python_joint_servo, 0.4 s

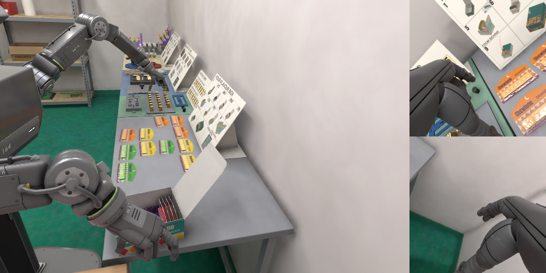R joints 124 64 -123 94 85 -54 33, 583 -359 220, 0 0 -100, 100 0 0, 81, tips 13 -11 103, 20 90 104, 6 90 105, -9 34 55, -18 33 50. L joints 145 41 132 74 -127 -37 -84, 427 664 167, 0 0 -100, -97 -24 0, 60, tips 13 10 103, 13 -89 104, 5 -37 62, -8 -33 55, -18 -32 50. Torso joints 690. Base. Camera 672 -673 643, 1 87 -49, 100 2 6
right.servo_j([2.170, 1.110, -2.154, 1.646, 1.489, -0.951, 0.572])
right.gripper.move(0.081)
right.move_thumb(0.013, -0.011, 0.103)
right.move_index(0.020, 0.090, 0.104)
right.move_middle(0.006, 0.090, 0.105)
right.move_ring(-0.009, 0.034, 0.055)
right.move_little(-0.018, 0.033, 0.050)
left.servo_j([2.525, 0.724, 2.302, 1.298, -2.212, -0.654, -1.466])
left.gripper.move(0.060)
left.move_thumb(0.013, 0.010, 0.103)
left.move_index(0.013, -0.089, 0.104)
left.move_middle(0.005, -0.037, 0.062)
left.move_ring(-0.008, -0.033, 0.055)
left.move_little(-0.018, -0.032, 0.050)
torso.move(0.690)
base.move(0.000, 0.000, 0.000)

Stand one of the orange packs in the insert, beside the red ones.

right.servo_j([2.182, 1.064, -2.131, 1.786, 1.415, -0.997, 0.763])
right.gripper.move(0.063)
right.move_thumb(0.013, 0.002, 0.105)
right.move_index(0.020, 0.076, 0.105)
right.move_middle(0.005, 0.075, 0.105)
left.servo_j([2.445, 0.740, 2.362, 1.244, -2.199, -0.643, -1.449])
left.gripper.move(0.039)
left.move_thumb(0.013, -0.007, 0.094)
left.move_index(0.013, -0.075, 0.098)
left.move_little(-0.018, -0.033, 0.049)
